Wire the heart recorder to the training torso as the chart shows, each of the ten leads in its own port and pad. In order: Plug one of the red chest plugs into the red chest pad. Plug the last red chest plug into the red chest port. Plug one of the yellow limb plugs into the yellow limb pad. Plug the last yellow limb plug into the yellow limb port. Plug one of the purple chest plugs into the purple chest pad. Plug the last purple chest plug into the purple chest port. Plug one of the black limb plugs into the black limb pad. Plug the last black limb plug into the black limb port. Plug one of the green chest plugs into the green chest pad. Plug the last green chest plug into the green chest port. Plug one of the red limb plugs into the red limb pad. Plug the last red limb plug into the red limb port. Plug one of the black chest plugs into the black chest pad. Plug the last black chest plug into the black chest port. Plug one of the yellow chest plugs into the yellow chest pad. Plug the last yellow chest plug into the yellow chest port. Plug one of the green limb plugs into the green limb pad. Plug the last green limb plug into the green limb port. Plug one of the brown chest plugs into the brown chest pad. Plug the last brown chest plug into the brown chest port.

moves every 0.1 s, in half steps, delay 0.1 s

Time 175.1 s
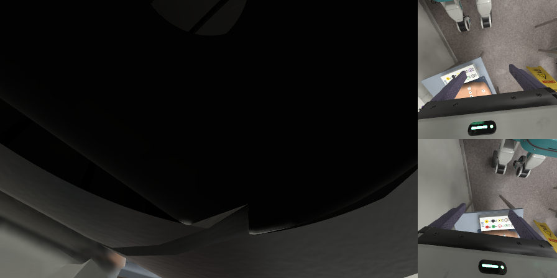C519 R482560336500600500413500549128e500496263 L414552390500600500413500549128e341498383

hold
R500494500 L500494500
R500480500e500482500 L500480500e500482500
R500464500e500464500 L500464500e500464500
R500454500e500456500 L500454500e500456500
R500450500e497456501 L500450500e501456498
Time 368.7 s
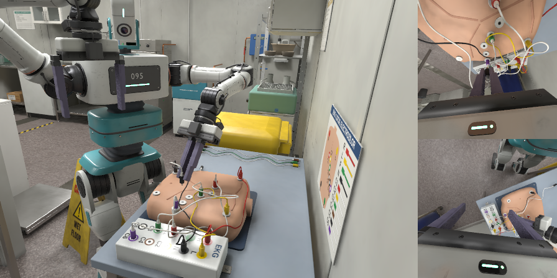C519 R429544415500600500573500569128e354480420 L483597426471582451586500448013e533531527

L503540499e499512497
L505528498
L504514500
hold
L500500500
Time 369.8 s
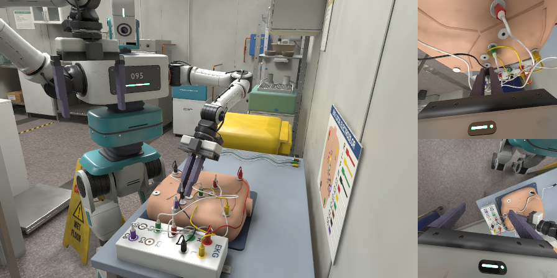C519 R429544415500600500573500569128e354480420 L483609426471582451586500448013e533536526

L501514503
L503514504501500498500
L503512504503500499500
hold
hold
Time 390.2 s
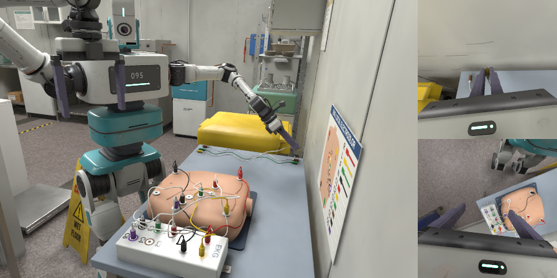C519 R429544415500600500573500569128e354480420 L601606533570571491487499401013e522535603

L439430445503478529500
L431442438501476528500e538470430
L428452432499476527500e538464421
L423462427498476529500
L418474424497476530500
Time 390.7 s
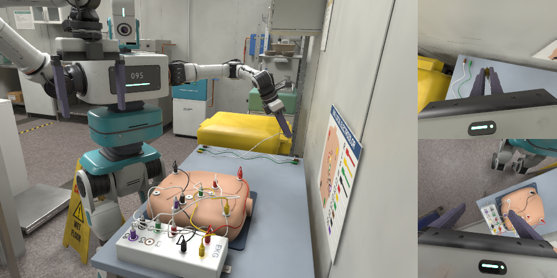C519 R429544415500600500573500569128e354480420 L584588517549587504508500400013e532528587

L416482423496476529500
L415490422492474528500
L413496421492474528500e510484426
L413498421492476528500e507488429
L414498420488476527500e504494438
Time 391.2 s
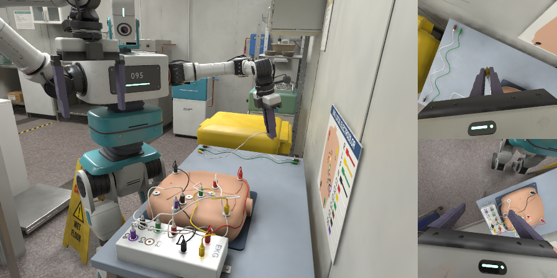C519 R429544415500600500573500569128e354480420 L561584496522597508532500405013e537523565

L414502420486476526500e502500446
L414502420486476526500e500504450
L414500420485476528500e499508456
L414500420484476525500e498510465
L411500420482476525500e498512470
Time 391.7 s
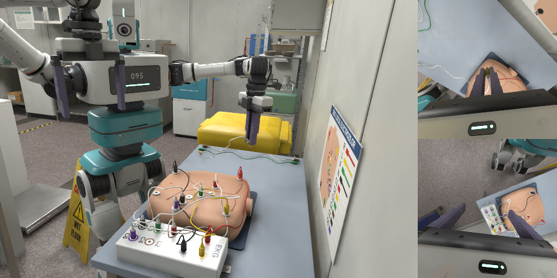C519 R429544415500600500573500569128e354480420 L536583473496600498553501415013e538523549

L411500420481476524500e498514474
L414500420479476523500e497516471
L414500420479476523500e497518476
L419516427477476522500e499526481
L431542438476476519500
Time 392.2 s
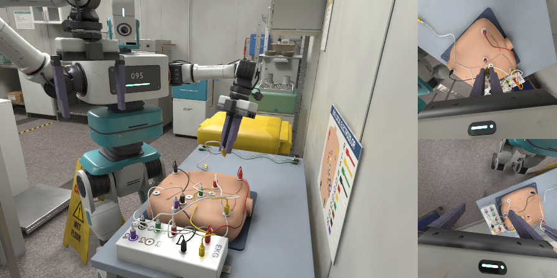C519 R429544415500600500573500569128e354480420 L512584451477595477571500430013e537527540

L455570458477476517500
L484590480478478515500
L508584493482484513500
L525562495487490507500
L528536495494494503500
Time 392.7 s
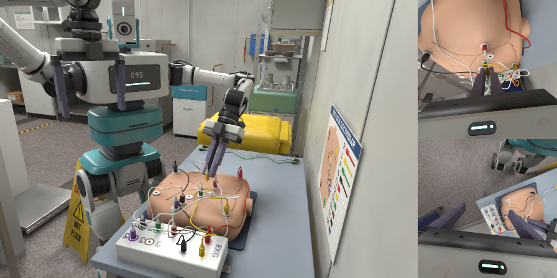C519 R429544415500600500573500569128e354480420 L502602441470584454584501446013e538541545

hold
hold
L500500500
hold
L500506500
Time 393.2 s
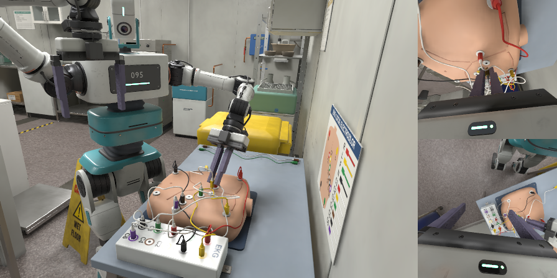C519 R429544415500600500573500569128e354480420 L506606440470582451585500448013e537544547

L499514502e501498498
L499518502
L500514500
L501514503
L500516504501500498500
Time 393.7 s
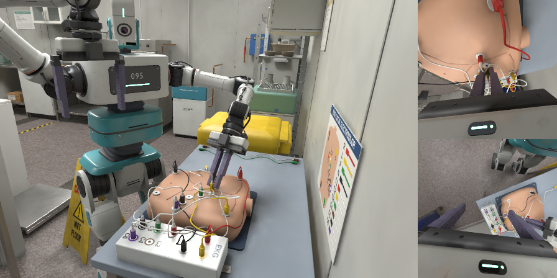C519 R429544415500600500573500569128e354480420 L506609440470582451585500448013e537544547

L502520505503500499500
L503524506505500498500
L504528509
L505536512508500498500
L506538514
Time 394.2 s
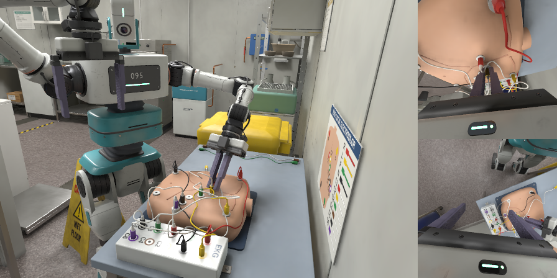C519 R428544415500600500573500569128e354480420 L506611440470582451585500448013e537545546

hold
L503522511505500498500
L503506504501498498500
L500500500500498500500
L500498500
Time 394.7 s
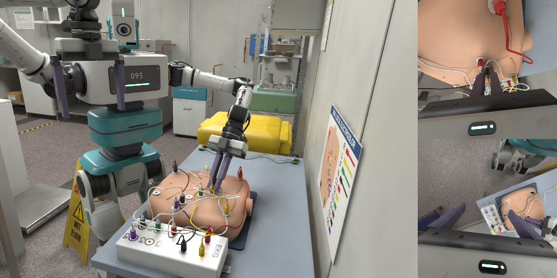C519 R429544415500600500573500569128e354480420 L506612440470582451586500448013e537546546

hold
hold
L502498501497500501511
hold
hold
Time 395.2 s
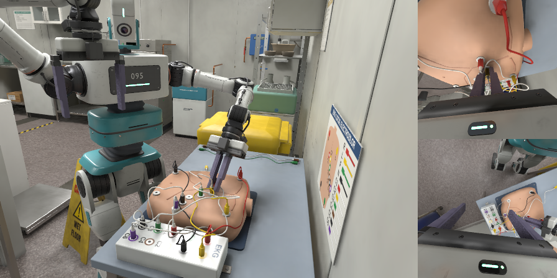C519 R429544415500600500573500569128e354480420 L506612440470582451586500448013e537546546

hold
hold
hold
L500498504
L506474514
L515448526504500497500
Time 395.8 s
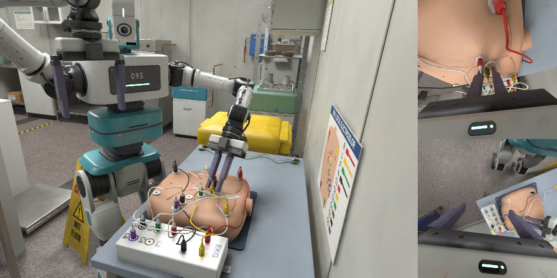C519 R429544415500600500573500569128e354480420 L506611440470582451586500449024e537546547

L519432533514494491500e506448506
L517428536525488486500e504434488
L507444551531486485500e500442491
L498466567531486485500e499450497
L493484576533486486500
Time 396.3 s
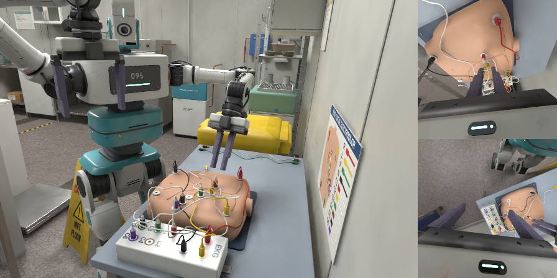C519 R429544415500600500573500569128e354480420 L509595450481591462589500455024e538533548

L491490579534486487500
L490494578534488487500
L488498577534488487500
L487498579535486489500
L487498579535486489500
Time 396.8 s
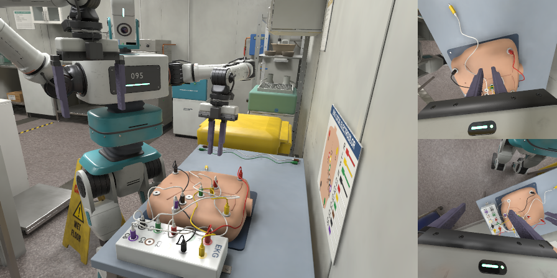C519 R429544415500600500573500569128e354480420 L507593471497599490595500467024e538524547

L490504578535486489500e494480481
L490508578536486492500
L488514577535486494500
L487520575535486494500
L489530571535486494500
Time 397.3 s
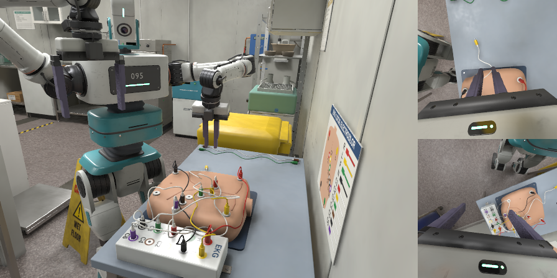C519 R429544415500600500573500569128e354480420 L504594493505597523598500481024e537521543

L490540565536486497500
L492554557536486497500
L493562546536486497500
L495568534535486498500e489548453
Re498500499 L496572520532486499500e485550451
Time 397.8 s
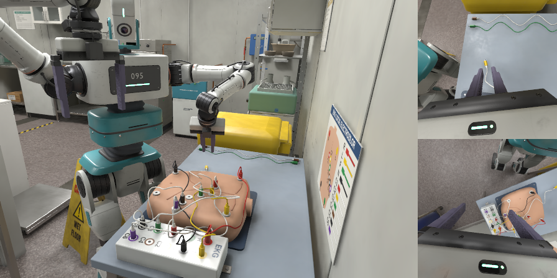C519 R429544415500600500573500569128e354480420 L501607510503583555600500495024e536529534

L498566512523490499500e482548457
L499554506513494500500
L499530502506496501500
L500510500
hold
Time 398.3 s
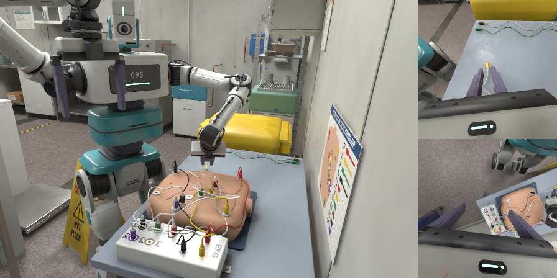C519 R429544415500600500573500569128e354480419 L500622513497570571600500504024e532540525

hold
L498514524498502499505
L498530546
L498534546500500500500
L499532531
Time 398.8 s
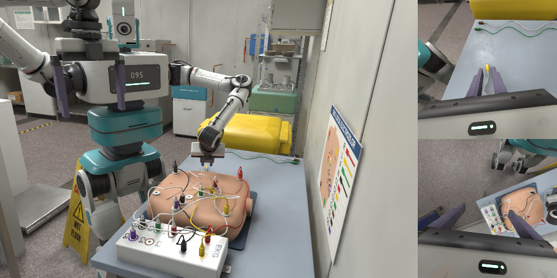C519 R429544415500600500573500569128e354480419 L500625518498571571600500503024e533542528

L499528518
L498524508
L501514503
hold
hold
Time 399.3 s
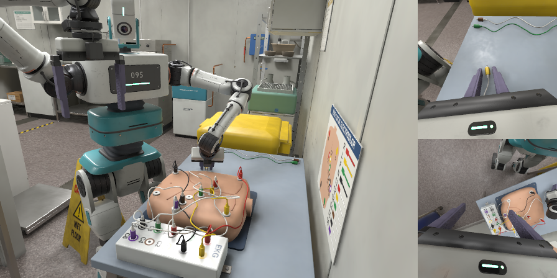C519 R429544415500600500573500569128e354480419 L500632523498571571600500503029e534546531

L500500500500500500471
hold
hold
hold
hold
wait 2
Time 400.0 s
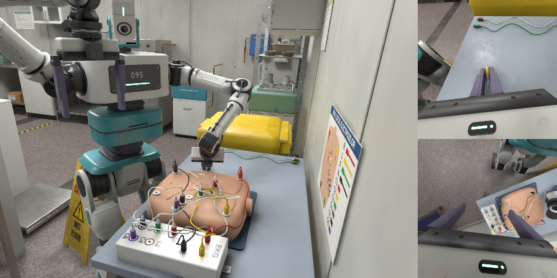C519 R429544415500600500573500569128e354480419 L500632523498571571600500503013e534546531

hold
L501484498498500499500
L500456496496502500500
L498428492490504502500e514446521
L497408485484506500500
L495400472479508500500
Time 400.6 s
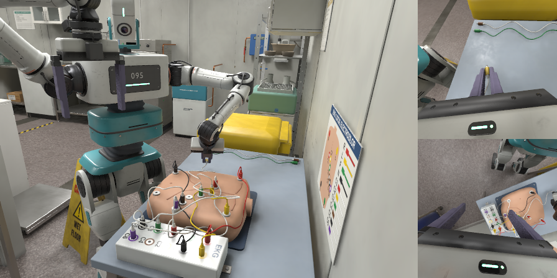C519 R429544415500600500573500569128e354480420 L500620522499575566600500501013e535539534

L491402457477508501500
L490408442477508501500
L489418428477510501500
L485430415476510503500
L481442404473508504500e482458465
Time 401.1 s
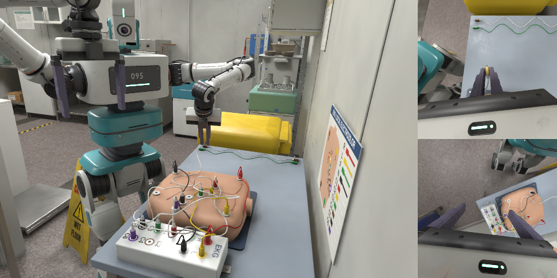C519 R429544415500600500573500569128e354480420 L497595506504588547600500492013e536523537

L481454397473510504500
L482464390473510504500
L481474388472510505500
L480484385472510505500
L480492385472510505500
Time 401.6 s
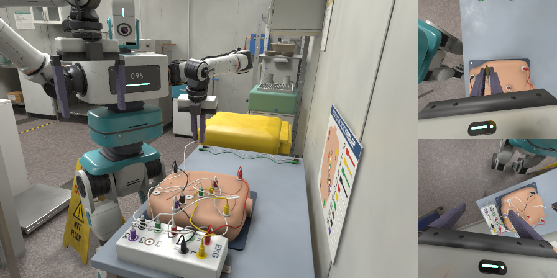C519 R429544415500600500573500569128e354480420 L492584477504597523598501482013e531516526

L481496383470510505500e477498458
L480498380470510505500
L481500383471510507500
L481502383471510507500
L479502382471510507500
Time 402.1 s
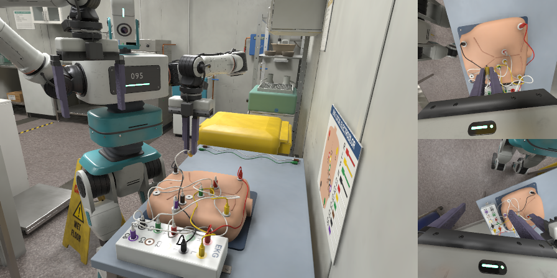C519 R429544415500600500573500569128e354480420 L486583444499600497596501473013e524517513

L479502382473510508500
L479502382472508510500e472520463
L482502381470508509500e469520461
L481504383472510510500e466528461
L481502383472510510500e462530461
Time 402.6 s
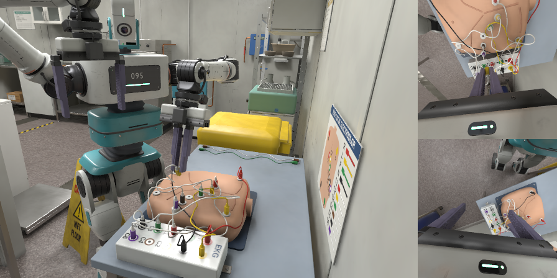C519 R429544415500600500573500569128e354480420 L481583412489596473593501464013e516523501

L482502381472510510500e454532459
L482512386472508510500e449538459
L483528393474508511500e443544463
L487554418474508511500
L493584453475508512500
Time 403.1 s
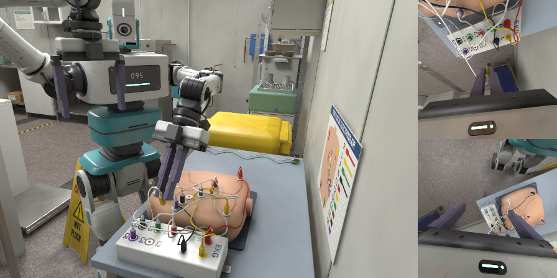C519 R429544415500600500573500569128e354480420 L475587382476585453589501455013e501532489

L503600486475508512500
L509600509478508511500
L511580526484506509500
L510548540490504506500e548542551
L509522534494504503500e540514540
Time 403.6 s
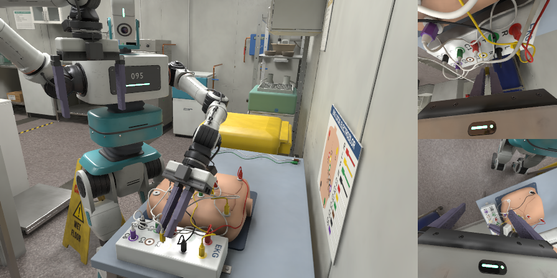C519 R429544415500600500573500569128e354480420 L476611382465572440586500449013e506554495

L504508518e517506518
hold
hold
L502502501
hold
hold
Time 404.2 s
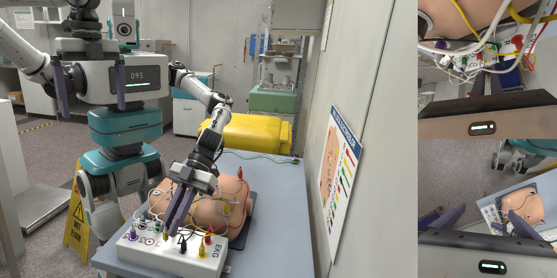C519 R429544415500600500573500569128e354480420 L477612386463571439585500448013e511556500

L502502501
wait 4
L502508501
L501518503
L499518502
L502516501
